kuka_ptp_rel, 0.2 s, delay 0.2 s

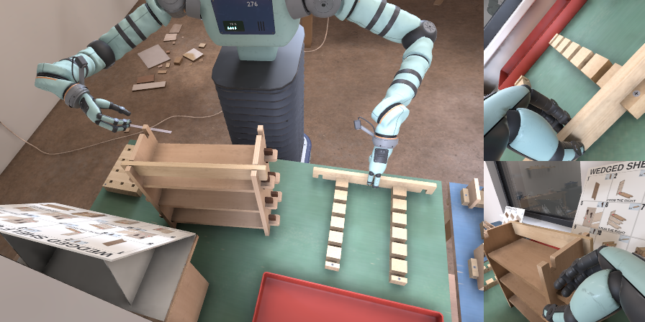R joints 51 59 -15 86 137 -89 45, 527 -218 1129, -33 71 -62, 90 43 0, 20, tips 13 23 104, 18 55 105, 3 56 105. L joints 3 68 -11 106 65 -57 39, 440 428 839, -1 1 -100, -100 4 1, 15, tips 13 -25 105, 18 -52 106, 3 -54 105. Torso joints 266. Base. Camera 991 298 1692, -53 -26 -81, -23 96 -15

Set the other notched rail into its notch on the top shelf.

L: PTP_REL {A1 0.03, A2 -0.07, A3 -0.07, A4 -0.18, A5 -0.03, A6 0.14, A7 -0.17}
L: GRIP(0.0)
L: SET_thumb({thumb_x 0.0, thumb_y 3.2, thumb_z -0.8})
L: SET_index({index_x 0.1, index_y -2.3, index_z -0.7})
L: SET_middle({middle_x 0.0, middle_y 2.5, middle_z 0.0})
